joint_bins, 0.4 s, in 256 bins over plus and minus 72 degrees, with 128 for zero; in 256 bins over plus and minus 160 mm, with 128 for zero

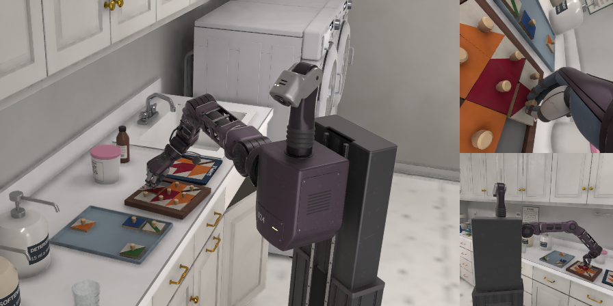R joints -2 99 -103 55 68 65 18, 126 -693 899, 14 -35 -93, 94 34 1, 7, tips 13 29 105, 20 48 106, 6 49 105, -8 35 48, -18 35 44. Torso joints 698. Base. Camera 879 1100 1865, -46 -79 -40, -87 49 4

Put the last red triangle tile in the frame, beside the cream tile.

128 128 129 129 128 126 127 0 128 128 128 128 128 128 128 128 128 128 128 128 128 128 128 128 128 128 128
